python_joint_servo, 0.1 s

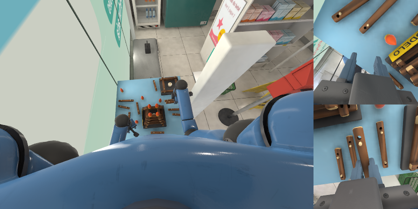R joints -2 4 102 0 -106 -88, 454 -203 85, -1 0 -100, 100 0 -1, 17. L joints -17 -26 128 0 -102 47, 265 161 84, 0 0 -100, 50 -86 0, 42. Torso joints 756. Base. Camera 91 -7 860, 41 -5 -91, -11 -99 0
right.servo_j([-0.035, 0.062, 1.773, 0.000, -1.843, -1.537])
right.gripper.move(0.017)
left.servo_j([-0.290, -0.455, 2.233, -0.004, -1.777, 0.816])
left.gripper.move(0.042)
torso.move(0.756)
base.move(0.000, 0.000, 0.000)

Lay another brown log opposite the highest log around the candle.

right.servo_j([-0.035, 0.210, 1.591, -0.001, -1.801, -1.528])
right.gripper.move(0.000)
left.servo_j([-0.289, -0.454, 2.232, -0.004, -1.777, 0.815])
